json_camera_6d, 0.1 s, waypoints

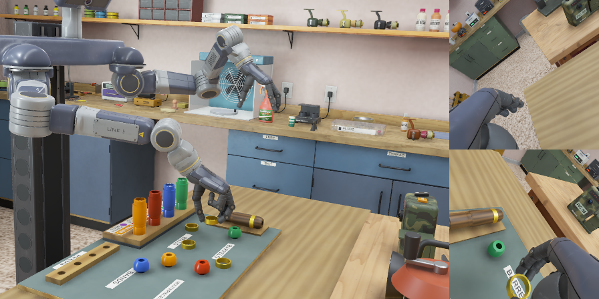R -32 165 1195, -4 97 22, 99 1 14, 29, tips 15 24 124, 23 68 126, 6 68 125, -10 42 56, -22 42 51. L 105 -139 1558, -6 97 22, -95 -13 30, 96, tips 15 12 123, 21 -106 124, 4 -106 125, -13 -107 122, -28 -104 102. Base. Camera 511, 6 -97 -22
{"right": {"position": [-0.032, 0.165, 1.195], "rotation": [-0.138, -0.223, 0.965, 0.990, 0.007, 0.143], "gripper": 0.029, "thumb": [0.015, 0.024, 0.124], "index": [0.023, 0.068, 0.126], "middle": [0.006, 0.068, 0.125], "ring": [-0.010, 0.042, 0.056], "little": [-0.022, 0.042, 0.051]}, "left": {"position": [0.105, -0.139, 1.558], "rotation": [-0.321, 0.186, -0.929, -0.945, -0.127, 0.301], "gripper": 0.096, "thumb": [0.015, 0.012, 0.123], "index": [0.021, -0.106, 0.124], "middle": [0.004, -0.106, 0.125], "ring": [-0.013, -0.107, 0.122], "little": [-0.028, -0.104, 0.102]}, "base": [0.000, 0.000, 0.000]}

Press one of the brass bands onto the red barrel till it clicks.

{"right": {"position": [-0.054, 0.149, 1.204], "rotation": [-0.126, -0.218, 0.968, 0.991, 0.009, 0.131], "gripper": 0.015, "thumb": [0.017, 0.041, 0.120], "index": [0.022, 0.058, 0.124], "middle": [0.006, 0.060, 0.123], "ring": [-0.010, 0.042, 0.057], "little": [-0.021, 0.041, 0.051]}, "left": {"position": [0.105, -0.139, 1.559], "rotation": [-0.321, 0.187, -0.929, -0.945, -0.127, 0.301], "gripper": 0.096, "thumb": [0.015, 0.012, 0.123], "index": [0.021, -0.106, 0.124], "middle": [0.004, -0.106, 0.125], "ring": [-0.013, -0.107, 0.122], "little": [-0.028, -0.104, 0.102]}, "base": [0.000, 0.000, 0.000]}
